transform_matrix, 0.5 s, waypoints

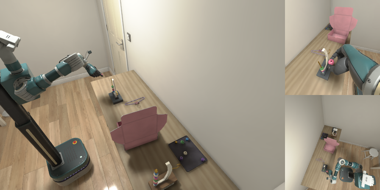R 583 -50 279, 59 -8 -80, -13 -99 0, 9, tips 15 30 124, 16 63 125, 7 45 63, -10 43 55, -22 42 51. Base. Camera 238 -1206 1000, 42 63 -65, 81 -58 -4
matrix: 0.795 -0.129 0.593 0.583 -0.103 -0.992 -0.078 -0.050 0.598 0.001 -0.802 0.279; gripper: 0.009; thumb: 0.015 0.030 0.124; index: 0.016 0.063 0.125; middle: 0.007 0.045 0.063; ring: -0.010 0.043 0.055; little: -0.022 0.042 0.051
base: 0.000 0.000 0.000

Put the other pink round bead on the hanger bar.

matrix: 0.789 -0.138 0.598 0.622 -0.109 -0.990 -0.085 -0.056 0.604 0.001 -0.797 0.247; gripper: 0.000; thumb: 0.016 0.042 0.120; index: 0.017 0.051 0.121; little: -0.021 0.041 0.051
